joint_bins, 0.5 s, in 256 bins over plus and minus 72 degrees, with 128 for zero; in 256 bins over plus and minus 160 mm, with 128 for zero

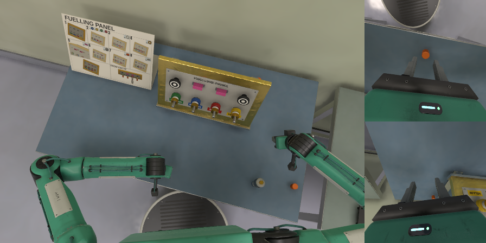R joints -1 82 -23 124 55 -61 44, 447 -442 148, 32 -1 -95, 0 100 -1, 51. L joints 57 33 -96 124 52 -86 75, 358 83 80, 2 0 -100, 33 94 0, 44. Torso joints 808. Base. Camera 239 -5 1324, 26 -2 -97, -8 -100 0

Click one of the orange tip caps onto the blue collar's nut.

128 128 128 128 128 128 128 119 128 127 126 125 128 130 128 101 128 128 128 128
